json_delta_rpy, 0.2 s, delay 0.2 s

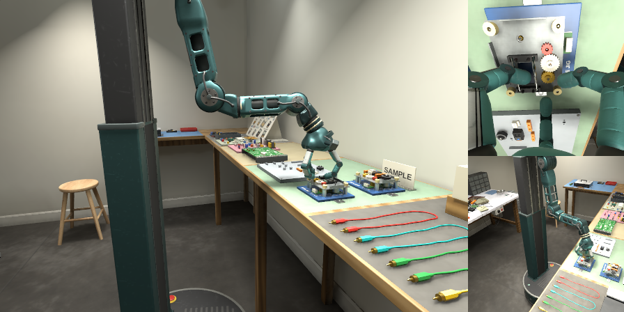R 462 -53 31, 0 0 -100, -93 37 0, 39, tips 0 -31 140, 22 13 136, -23 13 137. Base. Camera 154 -867 277, 5 98 -20, 100 -6 -2

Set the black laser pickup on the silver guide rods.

{"arm": {"position": {"x": 6.1, "y": 25.2, "z": 3.0}, "rotation": {"roll": 0.0, "pitch": -0.1, "yaw": -7.7}, "grip": 0.23}}
